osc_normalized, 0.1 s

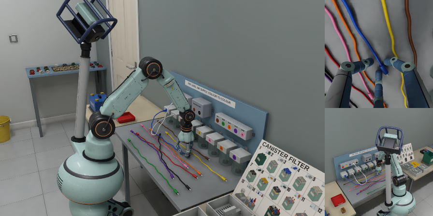R 427 -76 17, 0 1 -100, 65 -76 -1, 28, tips 0 -22 146, 19 11 147, -19 11 147. Base. Camera -397 -1257 871, 46 81 -37, 87 -49 0

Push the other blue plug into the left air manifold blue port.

[-0.001, 0.000, -0.018, 0.000, 0.000, 0.000, 0.60, 0.000, 0.000, 0.000, 0.000, 0.000, 0.000, 0.000, 0.000, 0.000, 0.000, 0.000, 0.000]
